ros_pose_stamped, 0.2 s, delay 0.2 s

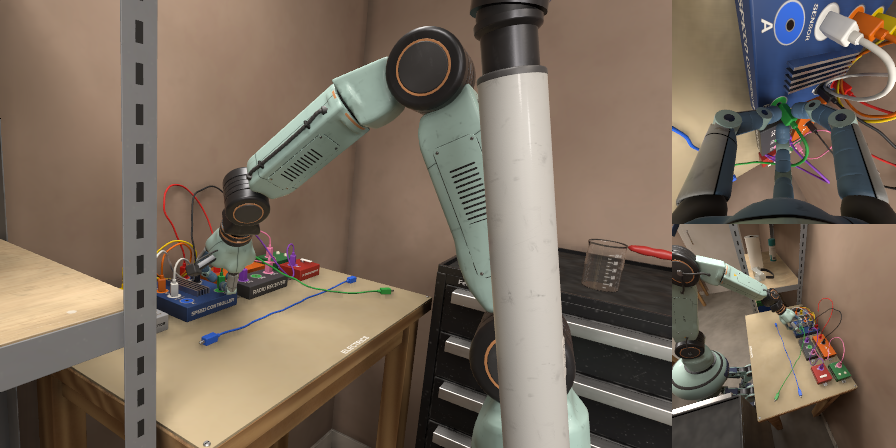R 543 -25 55, 54 -32 -78, 69 -35 63, 16, tips 0 -12 143, 16 9 145, -17 8 145. Base. Camera -112 595 356, 53 -83 -19, -83 -55 8
pose: {position: {x: 0.5432, y: -0.0246, z: 0.0549}, orientation: {x: 0.808, y: 0.486, z: 0.156, w: 0.294}}
gripper: {position: 0.0162}
thumb: {thumb_x: 0.0000, thumb_y: -0.0119, thumb_z: 0.1430}
index: {index_x: 0.0159, index_y: 0.0091, index_z: 0.1448}
middle: {middle_x: -0.0165, middle_y: 0.0075, middle_z: 0.1454}
base: {forward: 0.0000, left: 0.0000, turn_left: 0.000}

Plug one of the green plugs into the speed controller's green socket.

pose: {position: {x: 0.5468, y: -0.0280, z: 0.0683}, orientation: {x: 0.842, y: 0.500, z: 0.101, w: 0.177}}
gripper: {position: 0.0240}
thumb: {thumb_x: 0.0000, thumb_y: -0.0202, thumb_z: 0.1466}
index: {index_x: 0.0166, index_y: 0.0099, index_z: 0.1458}
middle: {middle_x: -0.0175, middle_y: 0.0095, middle_z: 0.1464}
base: {forward: -0.0001, left: 0.0001, turn_left: 0.000}
